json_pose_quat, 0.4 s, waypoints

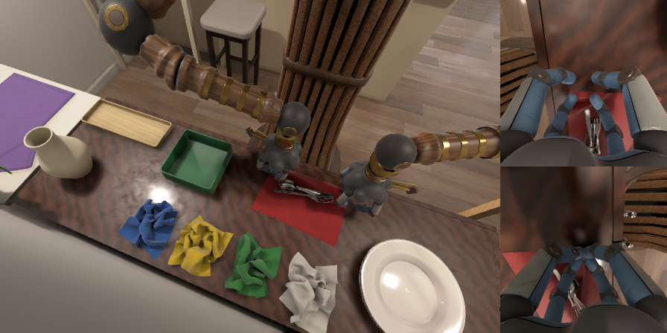R 433 -47 16, -1 -6 -100, -60 80 -4, 3, tips 0 -10 176, 11 0 176, 2 12 176, -12 -1 175. L 440 230 18, 0 7 -100, 67 74 5, 44, tips 0 33 179, 33 0 178, 1 -30 177, -31 0 177. Base. Camera 817 0 745, -44 -15 -88, -36 93 2
{"right": {"position": [0.433, -0.047, 0.016], "rotation": [0.015, 0.314, -0.949, 0.028], "gripper": 0.003, "thumb": [0.000, -0.010, 0.176], "index": [0.011, 0.000, 0.176], "middle": [0.002, 0.012, 0.176], "ring": [-0.012, -0.001, 0.175]}, "left": {"position": [0.440, 0.230, 0.018], "rotation": [0.014, -0.360, -0.932, -0.032], "gripper": 0.044, "thumb": [0.000, 0.033, 0.179], "index": [0.033, 0.000, 0.178], "middle": [0.001, -0.030, 0.177], "ring": [-0.031, 0.000, 0.177]}, "base": [0.000, 0.000, 0.000]}

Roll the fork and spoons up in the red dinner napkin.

{"right": {"position": [0.433, -0.047, 0.014], "gripper": 0.001, "thumb": [0.000, -0.005, 0.172], "index": [-0.002, 0.000, 0.168], "middle": [0.000, 0.001, 0.169], "ring": [-0.001, 0.000, 0.169]}, "left": {"position": [0.443, 0.226, 0.016], "rotation": [0.013, -0.360, -0.932, -0.034], "gripper": 0.033, "thumb": [0.000, 0.025, 0.179], "index": [0.025, 0.000, 0.179], "middle": [0.000, -0.026, 0.179], "ring": [-0.027, 0.000, 0.179]}}
